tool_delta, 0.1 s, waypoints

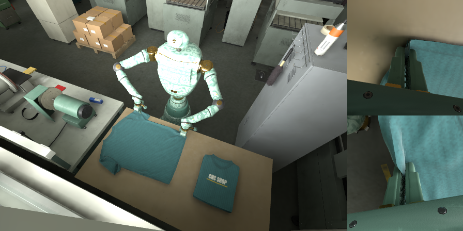R -298 1267 947, -1 100 -1, -38 -1 -92, 4. L 118 1268 693, 0 100 -1, -36 0 -93, 4. Base. Camera 1283, 2 81 58, 100 -2 0

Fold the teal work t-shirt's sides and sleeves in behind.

R500499500500500500499 L500500500500500500498 B500500500
